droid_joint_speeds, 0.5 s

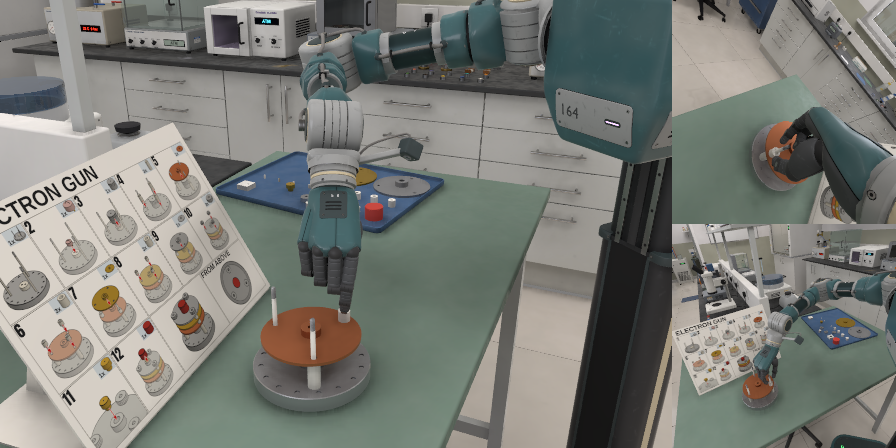R joints 73 45 -87 113 71 -49 8, 480 -3 101, 0 1 -100, 47 88 1, 12, tips 15 28 124, 15 66 126, 7 44 71, -10 40 61, -22 40 56. Torso joints 751. Base. Camera 805 635 523, -40 -82 -41, -90 44 -1

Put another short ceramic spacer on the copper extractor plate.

[0.11, 0.44, 0.17, 0.31, 0.44, -0.15, -0.36, 0.88, 0.000, 0.000, 0.000, 0.000, 0.000, 0.000, 0.001, -0.002, 0.000, 0.000, 0.001, 0.007, -0.001, -0.001, 0.005, 0.000, 0.000, 0.000, 0.000]
